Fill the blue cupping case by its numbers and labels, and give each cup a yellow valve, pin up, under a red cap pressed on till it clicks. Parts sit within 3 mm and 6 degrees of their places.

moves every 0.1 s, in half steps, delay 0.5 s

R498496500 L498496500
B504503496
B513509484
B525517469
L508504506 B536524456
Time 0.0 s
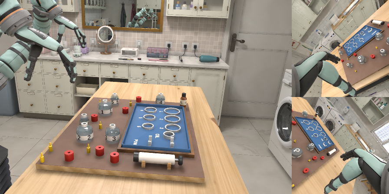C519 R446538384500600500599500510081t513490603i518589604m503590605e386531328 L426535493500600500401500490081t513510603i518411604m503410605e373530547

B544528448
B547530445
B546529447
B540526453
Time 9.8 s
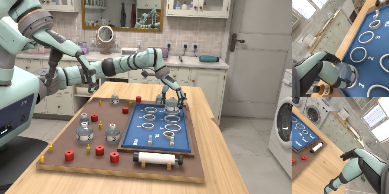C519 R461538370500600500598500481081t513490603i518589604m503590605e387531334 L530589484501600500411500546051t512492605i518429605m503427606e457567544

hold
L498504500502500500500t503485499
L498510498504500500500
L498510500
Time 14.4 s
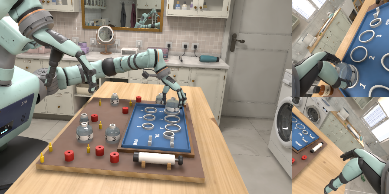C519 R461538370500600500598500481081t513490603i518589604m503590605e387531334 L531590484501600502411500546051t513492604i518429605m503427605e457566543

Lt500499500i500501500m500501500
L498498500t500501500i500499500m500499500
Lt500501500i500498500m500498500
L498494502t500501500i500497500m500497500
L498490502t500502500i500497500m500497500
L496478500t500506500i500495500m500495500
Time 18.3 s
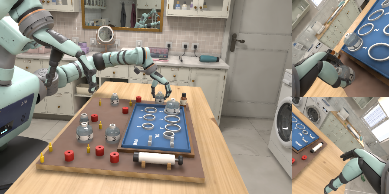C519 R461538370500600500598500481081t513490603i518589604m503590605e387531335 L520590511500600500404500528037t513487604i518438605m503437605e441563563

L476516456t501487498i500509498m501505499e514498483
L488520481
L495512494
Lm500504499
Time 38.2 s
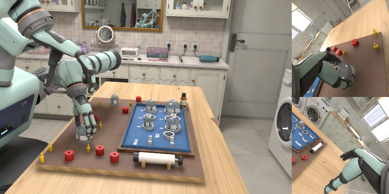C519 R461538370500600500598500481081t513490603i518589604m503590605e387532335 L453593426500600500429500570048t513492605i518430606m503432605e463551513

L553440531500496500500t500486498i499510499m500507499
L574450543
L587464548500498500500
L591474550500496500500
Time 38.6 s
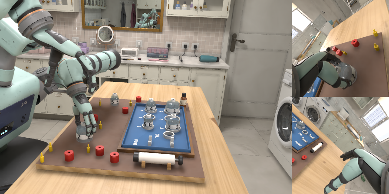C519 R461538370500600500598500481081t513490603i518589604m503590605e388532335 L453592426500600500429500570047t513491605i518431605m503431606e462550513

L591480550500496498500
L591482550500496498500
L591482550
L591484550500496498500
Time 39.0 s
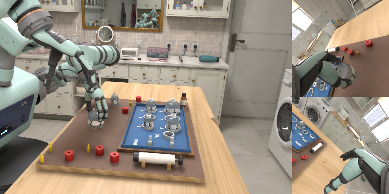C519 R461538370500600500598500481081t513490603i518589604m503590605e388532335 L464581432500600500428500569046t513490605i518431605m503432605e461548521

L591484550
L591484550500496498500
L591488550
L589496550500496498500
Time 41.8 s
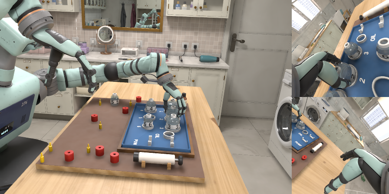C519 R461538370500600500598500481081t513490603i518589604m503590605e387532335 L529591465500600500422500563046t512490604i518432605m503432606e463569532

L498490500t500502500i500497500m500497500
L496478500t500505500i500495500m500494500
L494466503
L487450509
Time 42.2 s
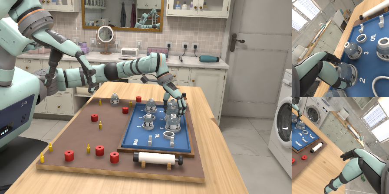C519 R461538370500600500598500481081t513490603i518589604m503590605e387532335 L529591466500600500422500563049t512492604i518430605m503431606e463569532

L473438517500498500500t501501500
L449448535500496500500
L426468551500496500500
L415486560500496502500
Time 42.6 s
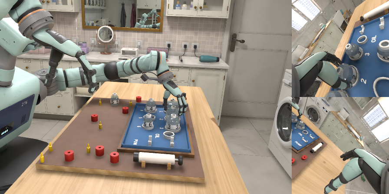C519 R461538370500600500598500481081t513490603i518589604m503590605e387532335 L529587466500600500422500563058t512496605i518425605m503425606e463567532

L413498560500496502500
L413504558
L413506558500496502500
L411508561
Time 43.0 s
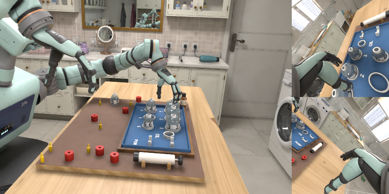C519 R461538370500600500598500481081t513490603i518589604m503590605e387532335 L519577473501600500421501561060t513497605i518425605m503424606e458562541

L411508561500496504500
L411508559
L413508558500498502500
L415512558500496502500
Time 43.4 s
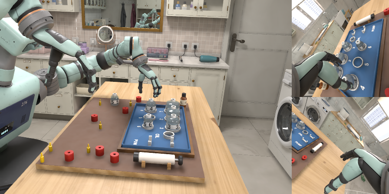C519 R461538370500600500598500481081t513490603i518589604m503590605e387532335 L500578485501600500419501559060t513497605i518425605m503424606e445560559

L421512554500496502500
L439512540
L462512524500498502500
L483506512
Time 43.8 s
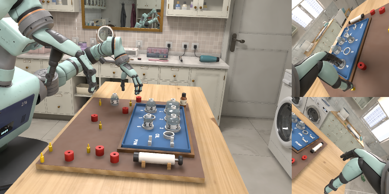C519 R461538370500600500598500481081t513490603i518589604m503590605e388532335 L484580497501600500418501557060t513497605i518425605m503424606e430557570

L494500505
L498498500
hold
hold
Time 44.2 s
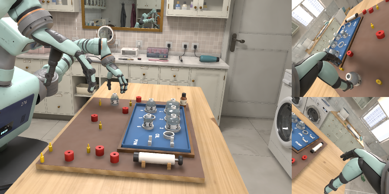C519 R461538370500600500598500481081t513490603i518589604m503590605e388532335 L468584507501600500416501555060t513497605i518425605m503424606e403550577

hold
hold
hold
hold
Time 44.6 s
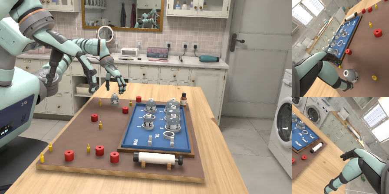C519 R461538370500600500598500481081t513490603i518589604m503590605e388532335 L468584508500600500416500555060t513497605i518425605m503424606e402550577

L498524498t500495500i500504500m500505500
L498546498
L496540500t500495500i500504500m500505500
L496524500t500496500i500505500m500505500
L498510500t500496500m500505500
Lt500496500i500505500m500505500
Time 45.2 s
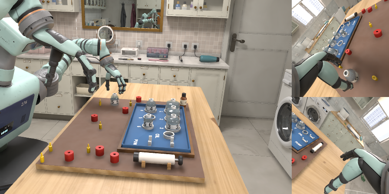C519 R461538370500600500598500481081t513490603i518589604m503590605e388532335 L468585508500600500416500555060t513497605i518425605m503424606e402550577

Lt500496500i500505500m500506500
Lt500496500i500505500m500506500
Lt500496500i500505500m500506500
Lt500496500i500505500m500506500
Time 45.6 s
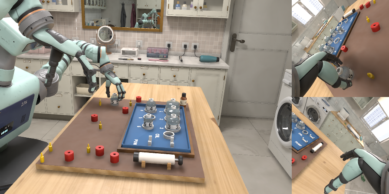C519 R461538370500600500598500481081t513490603i518589604m503590605e388532335 L468593507500600500416500555048t513491605i518431605m503431606e401550577

Lt500496500i500506500m500506499
L498494500t500501500i500506500m500501499
L500484498t500497500i500502500m500502499
L505472493t500491499i500503499m500503499
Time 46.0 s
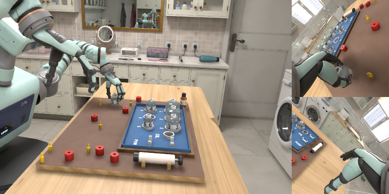C519 R461538370500600500598500481081t513490603i518589604m503590605e388532335 L468593507500600500416500555037t513487605i518436606m503437606e401550577

L524464474t501485498i500505498m500505499
L544464452t500488498m500504499
L560472436t500488498i499507499m500506499e630536470
L568480429t500487497i499508498
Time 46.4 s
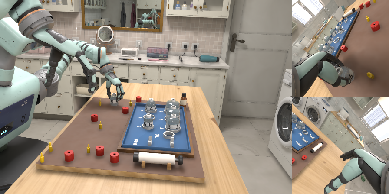C519 R461538370500600500598500481081t513490603i518589604m503590605e388532335 L468593507500600500416500555034t513487605i518441606m503441606e401550577

L565482428t501486497i499509498m501507498
L565486426
L567490425t501485497
L568494427
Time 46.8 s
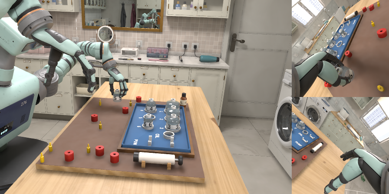C519 R461538370500600500598500481081t513490603i518589604m503590605e388531335 L475586500500600500416500555031t513485605i518441605m503441606e421555574

L566500430
L560510436
L540518456
L520520478
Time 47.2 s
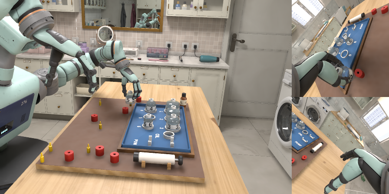C519 R461538370500600500598500481081t513490603i518589604m503590605e387531335 L491583484499600500416499555031t513485604i518441605m503441606e444561560

L507512493
hold
hold
hold
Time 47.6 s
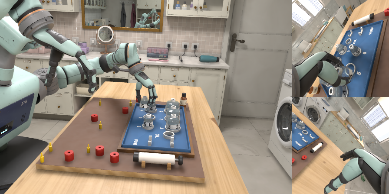C519 R461538370500600500598500481081t513490603i518589604m503590605e387531335 L505585469499600500416499555031t513485604i518441605m503441606e456564545

L500504500
L502510500
L500512500
L498510502
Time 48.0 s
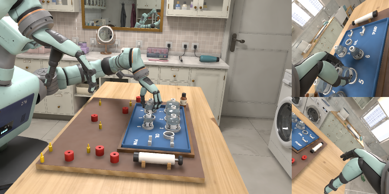C519 R461538370500600500598500481081t513490603i518589604m503590605e387531334 L507587467500600500416500555031t513485604i518441605m503441606e457565545

L498508502
L498504500
hold
L498498500
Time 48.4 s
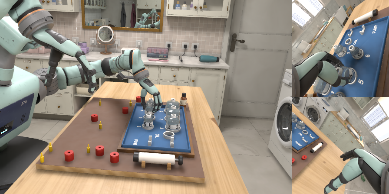C519 R461538370500600500598500481081t513490603i518589604m503590605e387531334 L507590467500600500416500555031t513485604i518441605m503441606e457566545

hold
hold
Lt500489498i500507498m500505498
L498498500t500496500i500502500m500502500
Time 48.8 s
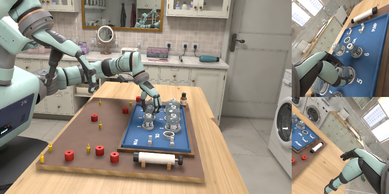C519 R461538370500600500598500481081t513490603i518589604m503590605e387531334 L507591467500600500416500555031t513485604i518441605m503441606e457567545

Lt500501500i500499500m500499500
Lt500501500i500498500m500498500
L498496502t500501500i500498500m500498500
L498490502t500502500i500497500m500497500
L498478500t500505500i500493500m500493500
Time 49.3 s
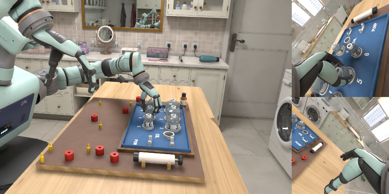C519 R461538370500600500598500481081t513490603i518589604m503590605e387531334 L507591467500600500416500555032t513485605i518441605m503441606e457567545

L496466502m500493500
L492450517500498500500t500502500
L485436534500496500500t500499500m500498499
L477436556500494500500
L469442577500494500500
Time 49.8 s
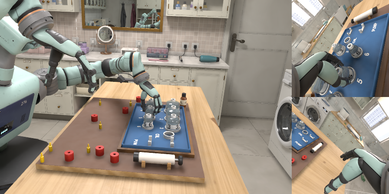C519 R461538370500600500598500481081t513490603i518589604m503590605e387531335 L507590467500600500416500555037t513488605i518438605m503438606e457566545

L466448588500492500500
L466450590500492500500
L466452590500492502500
L464456592502492502500
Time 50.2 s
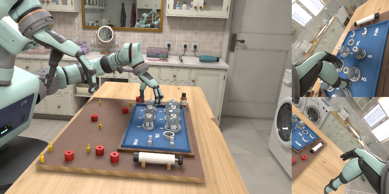C519 R461538370500600500598500481081t513490603i518589604m503590605e387531334 L505579472500600500415500553046t513490605i518433605m503432605e453560549

L466458590502492500500
L468462583500492500500
L474474565500494502500
L484488544
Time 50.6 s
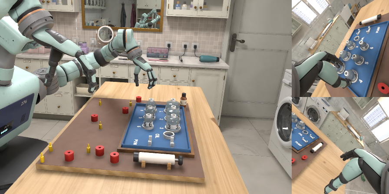C519 R461538370500600500598500481081t513490603i518589604m503590605e387531334 L498568491501600499412501548045t513490605i518432605m503432605e440555561

L492496521
hold
hold
hold
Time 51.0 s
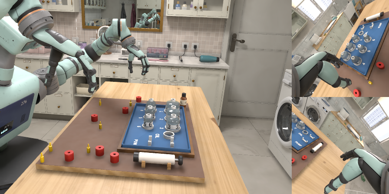C519 R461538370500600500598500481081t513490603i518589604m503590605e387531334 L492560510501600499410501543045t513490605i518432605m503432605e428553570

hold
R498498502
R501500508504498502500
R501506514508498503500
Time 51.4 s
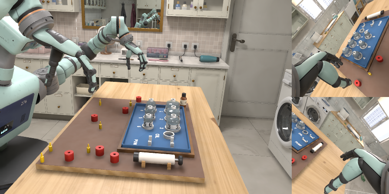C519 R461538370500600500598500481081t513490603i518589604m503590605e387531335 L490560514500600500409500542045t513490605i518432605m503432605e426553571

R504510522514498505500
R507512531519496506500e511498505
R508514539523494508500e511496507
R508516547529496509500e515500507
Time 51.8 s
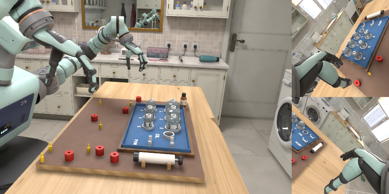C519 R461538371499600501598501482081t513490603i518589604m503590605e388531335 L490560514500600500409500542045t513490605i518432605m503432605e426553571

R511518555535498511500e519502506
R512516563542498514500e521500508
R511512569550502517500e523500508
R511508575556506521500e525502508
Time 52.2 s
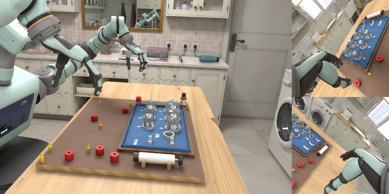C519 R463541378494599514599508486081t513490603i518589604m503590605e390531335 L490560514500600500409500542045t513490605i518432605m503432605e426553571

R515500577561510524500e527504510
R519492577567516530500e529506511
R527484574572522535500e531508511
R536474567576528541500e531506511
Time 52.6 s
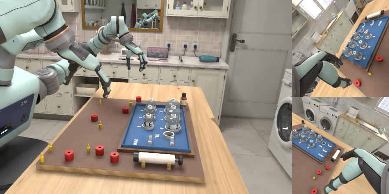C519 R466545393483589544597523491081t513490603i518589604m503590605e393531337 L490560514500600500409500542045t513490605i518432605m503432605e426553571

R547466556581534545500e531508511
R560456541583540548500e531510511
R574448521585548550500e529510511
R584438498587554550500e521506510
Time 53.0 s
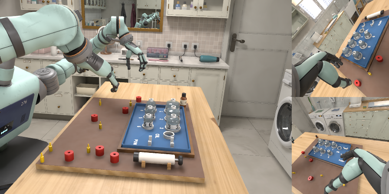C519 R470543412475552581588547497081t513490603i518589604m503590605e399531339 L490560514500600500409500542045t513490605i518432605m503432605e426553571

R590432471589558548500e515504507
R587428446589564544500e506500503
R579432418586570542500e498498500
R565448396585574544500
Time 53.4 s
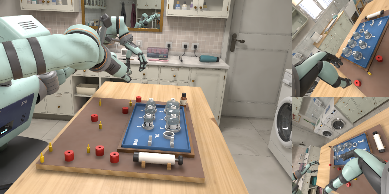C519 R485532422495488599567573512081t513490603i518589604m503590605e405532342 L490560514500600500409500542045t513490605i518432605m503432605e426553571

R547472381581574547500e488492499
R527500379575574551500e486490499
R505530385570572558500e488492499
R480558397564566562500e486490499
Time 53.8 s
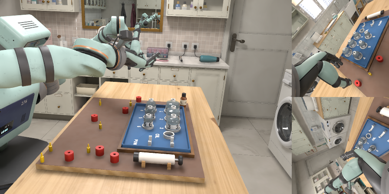C519 R506516410548439563551578536081t513490603i518589604m503590605e405532343 L490560514500600500409500542045t513490605i518432605m503432605e425553571

R454576416557562567500e486490499
R432586436549556570500e488490501
R415586456539550571500e490492501
R403578473533542571500e494492503
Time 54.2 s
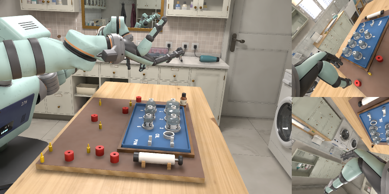C519 R515517382587451489547571552081t513490603i518589604m503590605e401530342 L490560514500600500409500542045t513490605i518432605m503432605e426553571

R399564491527534570500e499492506
R408546509524526566500e513496511
R439526534528516560500e538502521
R494510563538506545500e569512534
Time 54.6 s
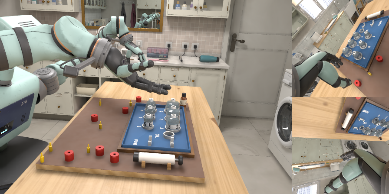C519 R501537366582509444534571561081t513490603i518589604m503590605e397528341 L490560514500600500409500542045t513490605i518432605m503432605e426553571

R543506576547500526500e590528538
R569512574547498514500e590544536
R572518562547500506500e581552531
R565522550547502504500e569556526
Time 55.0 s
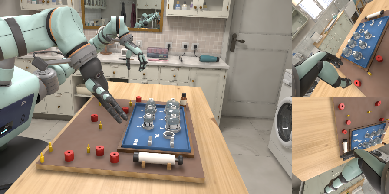C519 R484549366558550436515571569081t513490603i518589604m503590605e397528341 L490560514500600500409500542045t513490605i518432605m503432605e426553571

R556524539545504504500e558556523
R549528530541506504500e550554519
R542528520535506505500e540550516
R532524515529504505500e530542515
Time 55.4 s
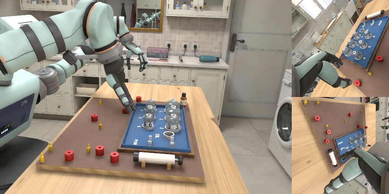C519 R495554384545580461504542591081t513490603i518589604m503590605e417535350 L491560514500600500409500542045t513490605i518432605m503432605e426553571

R523522510522504504500e525536514 Le504498498
R515514505514504503500e521528512
R506506501508504501500e509516507
R500504500
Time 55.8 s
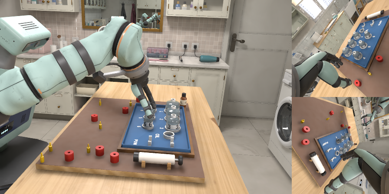C519 R506561392540591486506513599081t513490603i518589604m503590605e427546354 L490560514500600500409500542045t513490605i518432605m503432605e426553571

hold
hold
hold
hold
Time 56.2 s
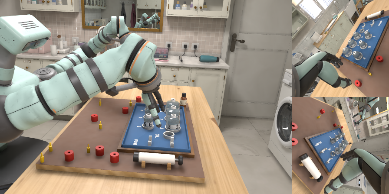C519 R511565395537593496509501600081t513490603i518589604m503590605e431552355 L490560514500600500409500542045t513490605i518432605m503432605e425552571

hold
R496496498
R494494499
hold
R494496499
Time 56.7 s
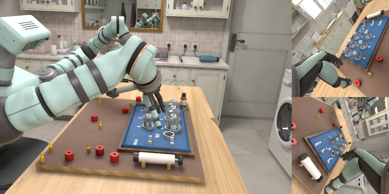C519 R511565395537593496509500600081t513490603i518589604m503590605e430552355 L490560514500600500409500542045t513490605i518432605m503432605e425553571

hold
hold
Rt500504501i500497501m500496500
Rt500509501i500491501m500490500
Rt500511501i500489501m500488500
